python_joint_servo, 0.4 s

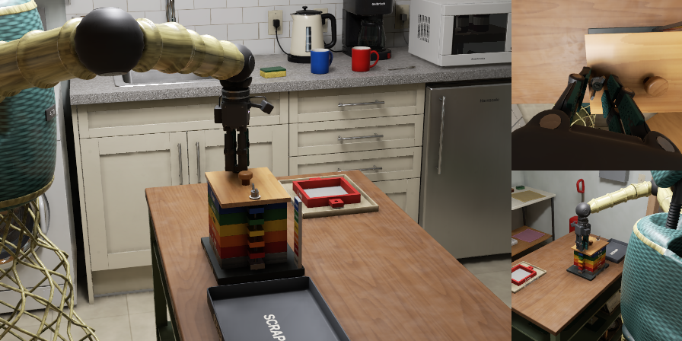R joints 109 33 70 113 101 75 -105, 654 -36 212, 0 -1 -100, 2 -100 1, 30. Torso joints 681. Base. Camera 900 -1758 771, -11 94 -32, 99 11 -2
arm.servo_j([1.896, 0.577, 1.214, 1.973, 1.758, 1.315, -1.837])
arm.gripper.move(0.030)
torso.move(0.681)
base.move(0.000, 0.000, 0.000)

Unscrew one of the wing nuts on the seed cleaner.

arm.servo_j([1.910, 0.537, 1.251, 1.949, 1.794, 1.344, -1.819])
